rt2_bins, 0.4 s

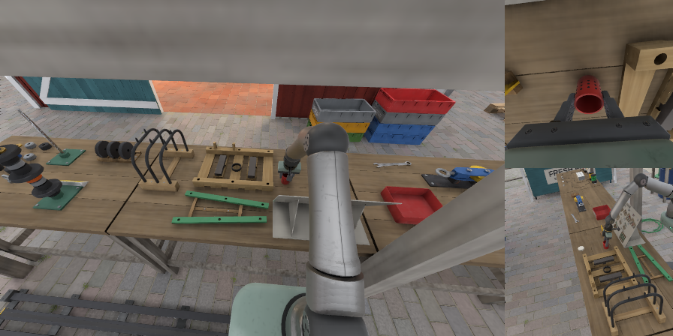R 678 21 868, 26 0 -97, 1 100 0, 49. Base. Camera 13 157 1600, 70 6 -72, 8 -100 0

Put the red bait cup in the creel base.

0 129 129 139 128 128 128 151 128 128 128
